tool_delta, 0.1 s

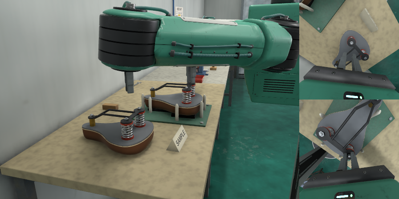R 173 272 1103, 0 100 0, -55 0 83, 12. L -75 227 830, 0 100 0, 29 0 -96, 17. Base. Camera 414, -1 31 95, 100 3 0

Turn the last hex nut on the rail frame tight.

R501501500500500557488 L500500500 B500500500
